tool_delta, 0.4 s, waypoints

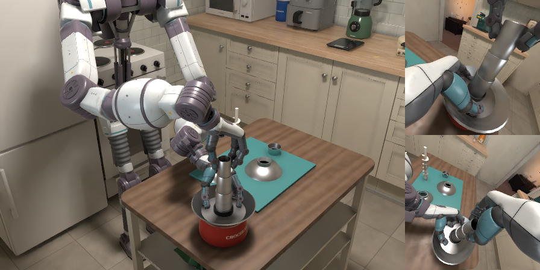R 58 659 1001, -5 100 -3, 89 5 45, 32, tips 21 28 153, 30 80 154, 5 81 155. L 57 826 1014, 3 64 -77, -100 0 -3, 54, tips 25 -7 153, 24 -108 155, 9 -54 91. Base. Camera 929, -1 49 87, 100 1 0

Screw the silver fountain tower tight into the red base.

R497502500498505588485t501513497i500492498m501492497 L494499506500499499501t497500500i498499500m500500500 B500500500
